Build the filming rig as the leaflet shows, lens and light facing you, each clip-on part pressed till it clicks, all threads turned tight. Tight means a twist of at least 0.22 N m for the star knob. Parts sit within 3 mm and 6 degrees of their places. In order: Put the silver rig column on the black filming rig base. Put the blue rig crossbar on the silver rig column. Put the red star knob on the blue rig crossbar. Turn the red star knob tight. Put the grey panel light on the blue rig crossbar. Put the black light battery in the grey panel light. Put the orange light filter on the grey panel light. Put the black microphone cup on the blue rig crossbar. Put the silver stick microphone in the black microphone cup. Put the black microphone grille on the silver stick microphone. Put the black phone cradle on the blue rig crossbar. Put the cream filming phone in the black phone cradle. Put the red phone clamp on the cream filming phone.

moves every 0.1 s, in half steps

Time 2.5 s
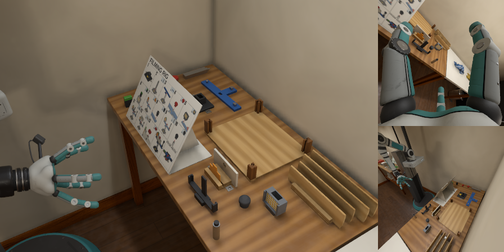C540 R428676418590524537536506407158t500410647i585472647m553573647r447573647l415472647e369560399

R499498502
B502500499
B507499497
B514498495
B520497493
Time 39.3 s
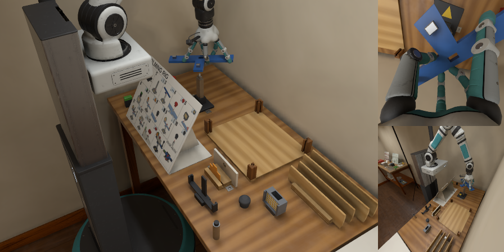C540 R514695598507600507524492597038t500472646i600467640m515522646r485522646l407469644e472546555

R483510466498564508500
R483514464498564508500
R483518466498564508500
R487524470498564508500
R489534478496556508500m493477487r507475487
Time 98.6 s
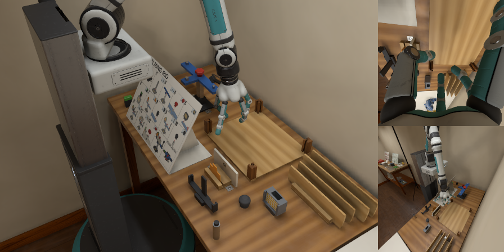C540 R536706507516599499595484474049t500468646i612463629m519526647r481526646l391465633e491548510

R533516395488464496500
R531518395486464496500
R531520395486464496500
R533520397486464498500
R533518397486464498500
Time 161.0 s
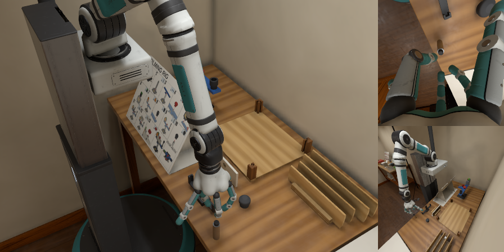C540 R512717418509599490573487433036t500474647i611464631m515521647r485521647l388464630e478564458

hold
R502522500504500504500
R506546496510500510500
R508554494514500512500
R506550494512500510500
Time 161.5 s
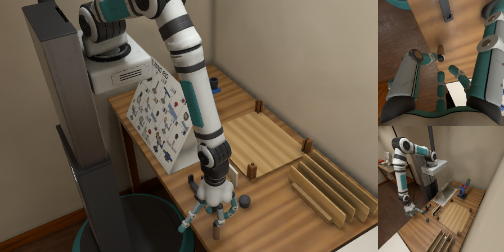C540 R513727417502600498574497433036t500474647i611464631m515521647r485521647l388464630e482572455

R502546498508500506500
R500540500
R498538502
R498534502
R500520500
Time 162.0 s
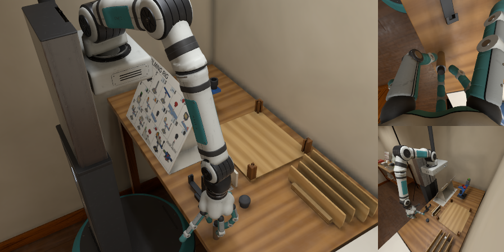C540 R513738417500600500574500433036t500474647i611464631m515521647r485521647l388464630e484583451

R500506500
hold
hold
Rt500502500i502499498m499499500r501498500l499499499
R500500502t500506500m497496500r503496500
R500502502t500509500m495493500r505493500
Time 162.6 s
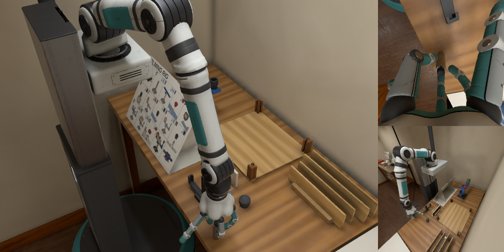C540 R513738416500600500574500433033t500477647i611464631m515520647r486520647l388463630e485584451

R498502502t500510500m494491500r506491500l499500499
Rt500506500m497495500r503495500
Rt500501500m497495500r500499500
Rt500507496m496495497r504494496
Rt500518489i499500501m491488491r510486490l502501501
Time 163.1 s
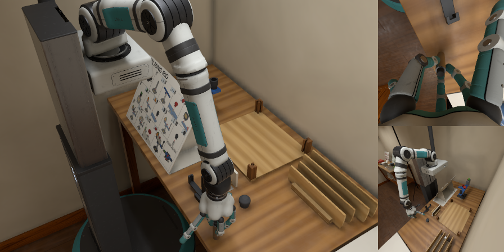C540 R513739417500600500574500433019t500483647i611464631m510514648r489515647l389464631e485584451

Rt500521487i495502504m489486489r512484489l505502504
R500498500t500518489i492502506m491488491r510487491l507502506
Ri494502505r510486490l505502504
Rt500518489i494502505m490487491l503501502
Ri494502504r511485490
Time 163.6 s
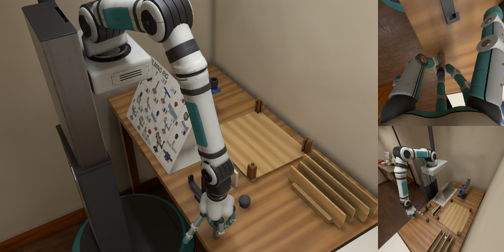C540 R513739416500600500574500433017t500485646i604466637m510513647r490514647l398467639e485584451

R500496502i494502504l503501502
R500480504494500496500m490487490l505501503
R500460506488500490500i495502503
R502448516482500484500
R507446528475498479500l503501502
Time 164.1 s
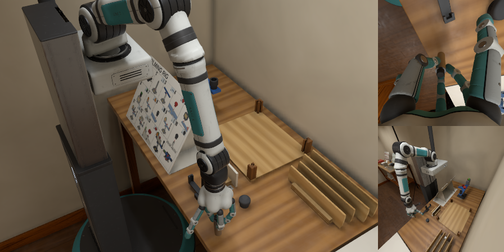C540 R514732418507599492573489433016t500485646i595469642m510513646r490514647l403468642e483576454

R515442546473492477500t500520487i497501502m489486490r511484489
R524438561475488477500t500519488i497501501m490487490r511485490l502501501
R532438573479486479500
R536440581483484480500m489487490
R536446585488482484500t500521486i497501501m488485489r512483488l501501500
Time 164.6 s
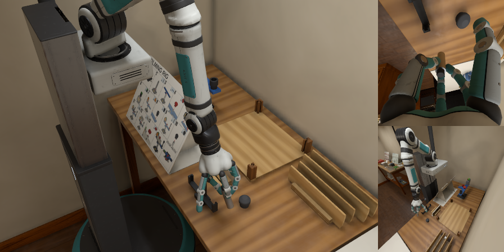C540 R522715434529592473575461446016t500485646i591471644m510513646r490514647l406469643e484560468

R536450587492480488500t500524484m486483487r514481486l502501501
R538454589496480490500t500526482m485481485r515479484l503501501
R538456591498480492500l503501501
R536458591500478494500l503501501
R537460593500476496500
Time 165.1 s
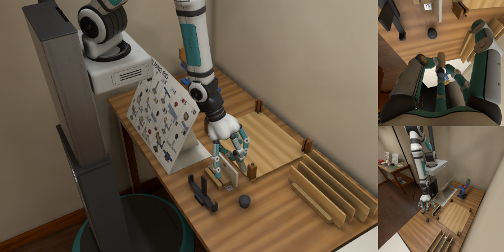C540 R533703458542588476580452463016t500486646i589471645m509513646r490514647l410471645e485549485

R533464595502476498500
R529468595502476500500
R523472597502476500500
R519474602502476498500
R513476602502474498500
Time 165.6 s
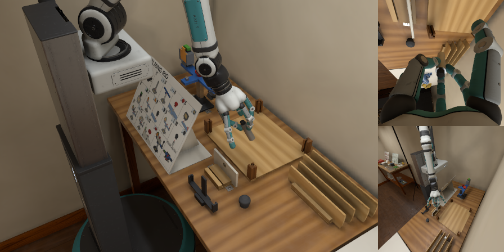C540 R540695486547587486585451482016t500486646i589471645m509513646r490514647l411471645e483542501

R507478602502474500500
R499482604502474500500
R493484604502472500500
R487484604502472502500
R483484602502472506500
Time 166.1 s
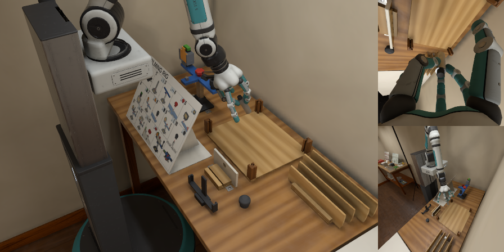C540 R540690515548588499588452503016t500486646i589471645m509513646r490514647l411471645e478538515

R477486603502472508500
R473486601500472508500
R469486599500472512500
R467486597500472514500
R472488577498478512500
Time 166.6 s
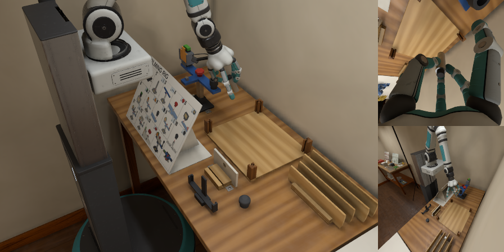C540 R532686542538592510588460526016t500486646i589471645m509513646r490514647l411471645e471535526

R479490553498484510500
R481492543498488510500
R481494543498488510500
R477494553494486514500
R470492573491480520500
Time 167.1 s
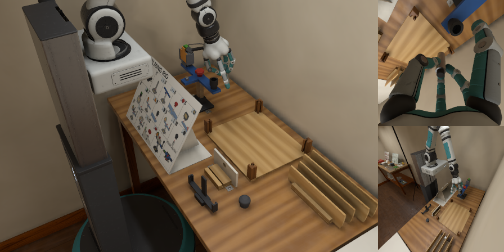C540 R526685556527596511587471539016t500486646i589471645m509513646r490514647l411471645e468534531

R466494577487478526500
R472500563485482532500
R481508541487490530500
R492520516491496520500
R498522502494498512500
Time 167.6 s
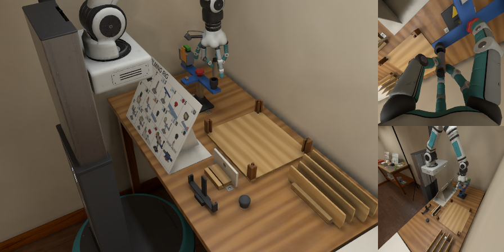C540 R520687570502600500585498553016t500486646i589471645m509513646r490514647l411471645e471538540

R498512498
hold
hold
R500498496
Rm484482485
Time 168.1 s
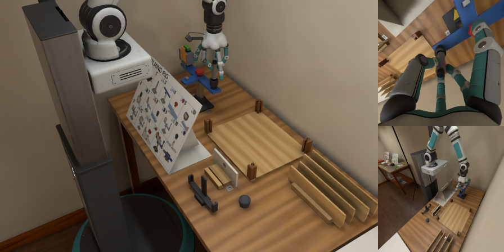C540 R519689570500600500585500553016t500486646i589471645m509513646r490514647l411471645e473540541

hold
R500498494
hold
hold
R500498496
hold
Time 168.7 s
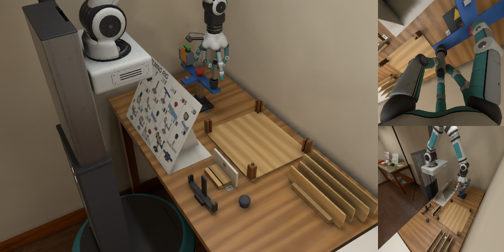C540 R520689569500600500585500553016t500486646i589471645m509513646r490514647l411471645e473540541

hold
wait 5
R498500498500500498500
R494500500498500496500t499525483r515478483
R494502500
R496506498
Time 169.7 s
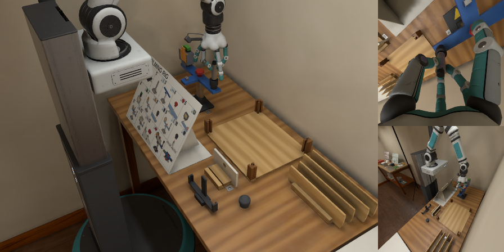C540 R519689570502600499585499553016t500486646i589471645m509513646r490514647l411471645e473540542

R498510496
R498510496
R500510498
R500510498
R500510498
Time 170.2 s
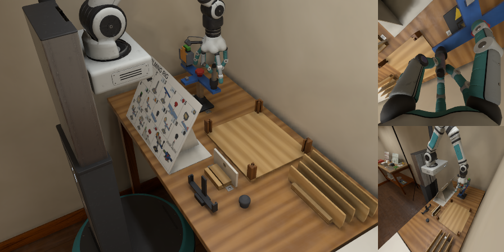C540 R519693570502600498585499553016t500486646i589471645m509513646r490514647l411471645e475541543

R498508498
R498508498
R500510496
R500510496
R500508498
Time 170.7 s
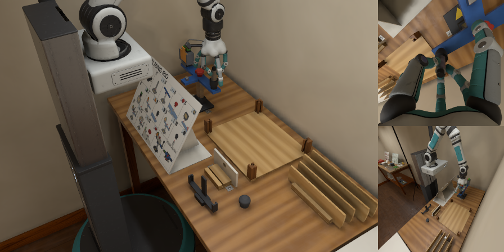C540 R519696570502600498585499553016t500486646i589471645m509513646r490514647l411471645e477543544

R500506498
Rt499525483m485482485r516479483
R498502498t499525483
Rt499525483
Rt499525483
Rt499514492m491489493r510487492
R498500498t500501499m499499499r501499499
R498498498t500499500m500501500r500501500
Rm500501500
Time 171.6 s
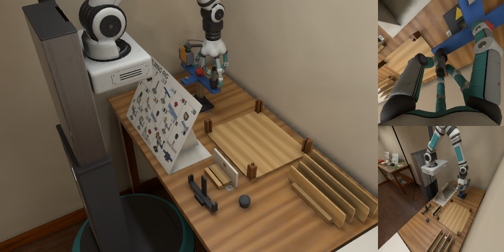C540 R519696570502600498585499553020t500483647i589471645m510515647r489515647l411471645e477544545

R498498496t500500499r500500499
Rt500499499m500501499r500500499
Rt500496499m503503499r498503499
R500498498t500493500i511496494m504505500r497505500l489496494
Ri513496492r497504500l487496492
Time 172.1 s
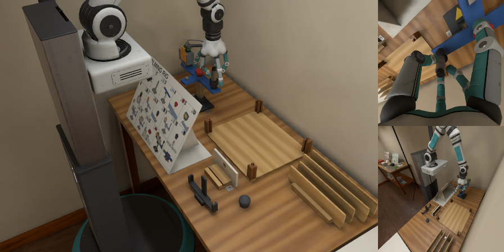C540 R519696570502600499585499553029t500478646i594470643m513518646r486519646l406470642e477543544

Rt500497501i516495490m502502501r499501501l487496492
Ri514495490l488496492
R498498498i511496492r501499500
Rl492497494
Ri503499497l495498496
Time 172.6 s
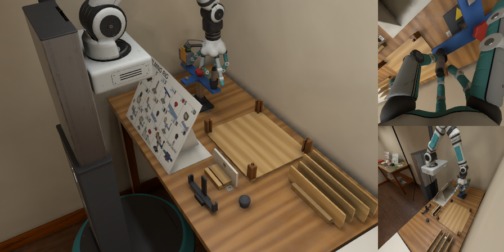C540 R519696570502600499585499553032t500476647i612464630m514519647r486519647l389464631e477543544

hold
Ri501500499
R500496498t500499500i504499496m501501500r499501500
R498470498t500495500i504499496m503503500r497504500
R500442496500502498500t500492500m505506500r495507500
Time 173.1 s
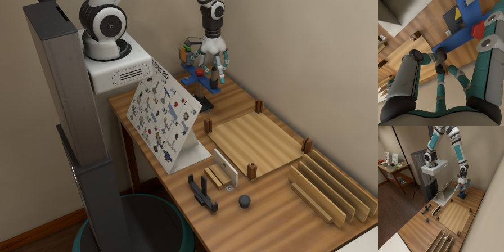C540 R519692570502600499585499553037t500473647i611464631m516521647r485521647l388463629e475542543

R504440484508512490500t500490500m506508500r494508500
R509458470516526482500
R521478451517534478500
R530490437517538478500t500499500
R534500425517542476500
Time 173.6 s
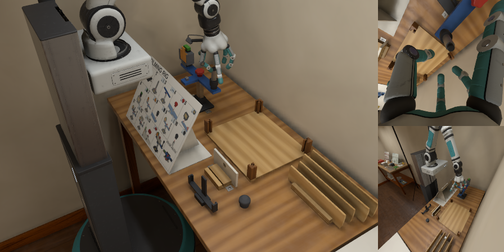C540 R525684559521597509594477526054t500465647i611464631m521528647r480528647l387463629e467534533

R536506417517544476500
R536512411515544478500
R537516403513546480500
R535518395512548482500
R529520393512550486500
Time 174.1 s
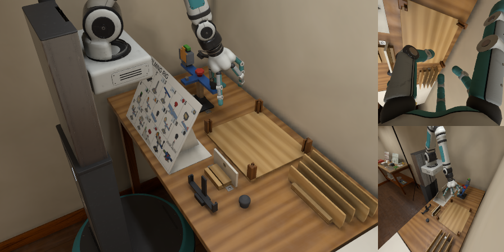C540 R535688534543590508589459480054t500465647i611464631m521528647r480528647l387463629e473535524

R521522395512550490500
R515526398512548492500
R509530398510548494500
R503532398510550496500
R499536400510550498500
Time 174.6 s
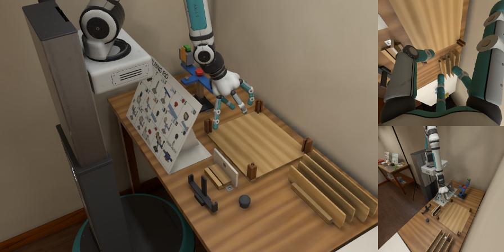C540 R539696506549587496567459438054t500465647i611464631m521528647r480528647l387463629e483541512

R497540400510548498500
R493542402512546500500
R491544404512546500500
R491546406512546502500
R492548408512546504500
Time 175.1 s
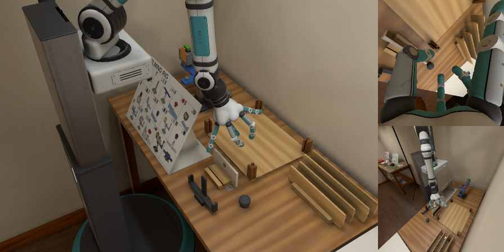C540 R538708480545588486534469411054t500465647i611464631m521528647r480528647l387463629e492551496

R492550410512546506500
R494552410514544508500
R494554410516544512500
R494554412516544514500
R496546426514536514500
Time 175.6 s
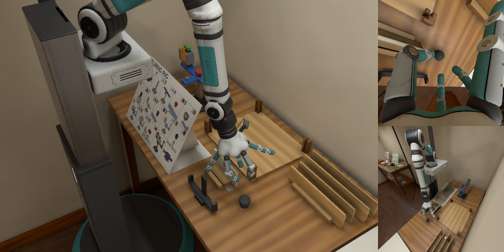C540 R536723455529594484496484401054t500465647i611464631m521528647r480528647l387463629e496564479

R496536444512528512500
R497518468506516506500
hold
R498498500
hold
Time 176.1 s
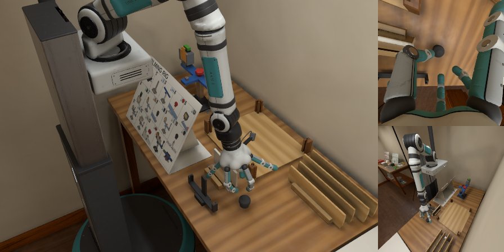C540 R536727449524596485487488402054t500465647i611464631m521528647r480528647l387463629e496569474

R498498500
hold
R498496502
R498496504
hold
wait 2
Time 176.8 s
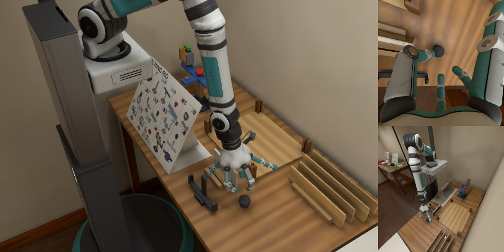C540 R536727450524596485487488402054t500465647i611464631m521528647r480528647l387463629e496569474

R504522496508500514500
R512546492517500526500
R518556490521500531500
R516556490519500530500
R508556494510500518500
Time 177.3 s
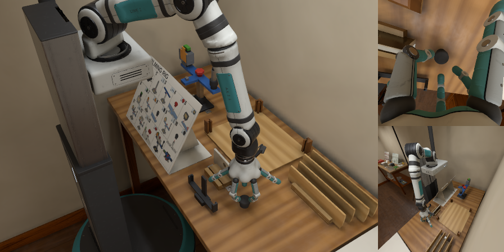C540 R539738448503600499489499401054t500465647i611464631m521528647r480528647l387463629e502583471

R500554500
R498532502
hold
R500498500
hold
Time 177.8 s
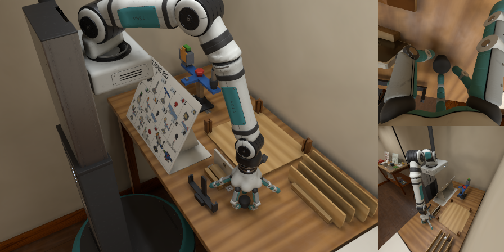C540 R539746448500600500489500401054t500465647i611464631m521528647r480528647l387463629e504590470

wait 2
Rt500504500i502499498m497497500r502497500
R498500500t500507500m495494500r504494500
R498502500t500510500m494492500r506492500
Rt500506500m497496500
R498500502t500509497i501500499m495493497r505494497l502501502
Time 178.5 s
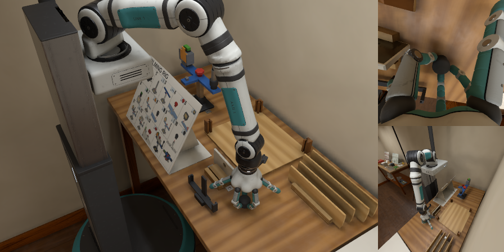C540 R539747448500600500489500401037t500474647i611464631m516522647r484521647l387463629e504591470

Rt500519490i498501501m490486491r510486491l505502504
Rt500528482i496501504m484478485r515479485l506502505
Rt500528481i494502505m484478485r515479485l506502505
R496492500t500525484i494502504m486480487r514481487l506502505
R498466504500502498500t500519490i494502504m489484491r511485491l506502505
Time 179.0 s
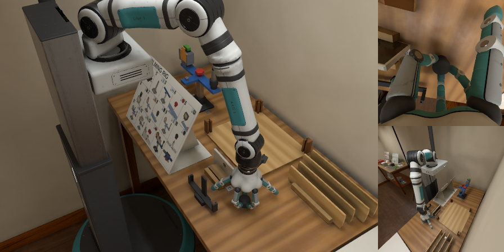C540 R539746448500600500489500401032t500477645i604466637m514520646r486520646l395466636e504591470

R500436510498502496500i494502504l506502504
R503420526492496486500i493502504l506502504
R505422544485488474500t500519489i493502504l507502504
R507434554481484468500l507502504
R506446560481480468500t500521488i495502503m487484489r511484490l506502503
